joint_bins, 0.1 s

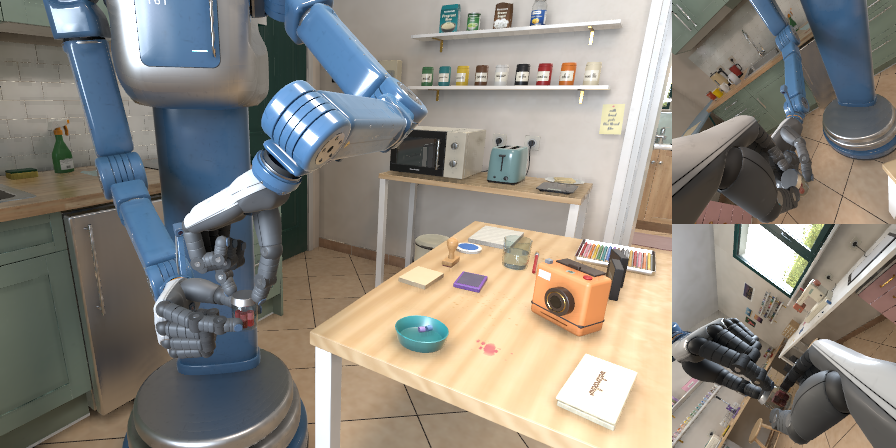R joints -3 -6 -24 75 1 18 83, 673 141 912, 50 87 4, 87 -50 0, 16, tips 21 41 176, 22 93 178, 9 64 89, -14 61 79, -31 59 72. L joints 45 28 -50 77 86 -93 -90, 675 147 962, 0 0 -100, 58 82 0, 18, tips 21 -38 176, 21 -91 178, 9 -62 98, -14 -58 87, -30 -56 79. Torso joints 601. Camera 1284 185 1239, -95 16 -28, 16 99 1

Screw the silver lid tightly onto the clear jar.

128 128 128 128 128 128 128 2 128 128 128 128 128 128 128 128 128 128 128 128 128 128 128 128 128 128 128 128 128 128 5 128 128 128 128 128 128 128 128 128 128 128 128 128 128 128 128
